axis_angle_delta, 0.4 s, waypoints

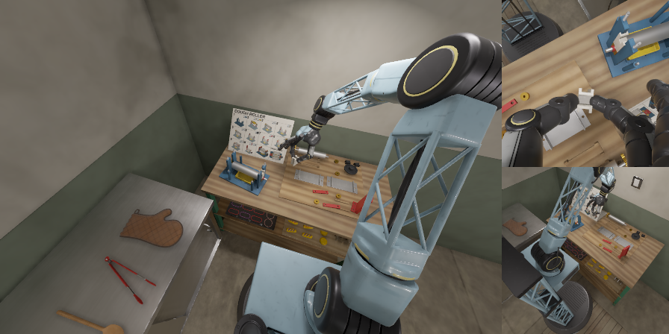R 658 176 1107, -32 22 -92, 57 82 0, 15, tips 0 -21 175, 30 95 176, 0 16 178, -30 95 176. Base. Head 17 52. Camera 13 248 1775, 59 17 -79, 29 -96 1

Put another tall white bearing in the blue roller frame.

position: -0.8 15.3 2.3; rotation: 0.03 0.04 1.00 7.7; gripper: 0.1; thumb: 0.0 0.8 -0.3; index: 0.0 0.0 0.0; middle: 0.0 -1.4 -0.5; ring: 0.0 0.1 0.0
head: -0.1 0.0
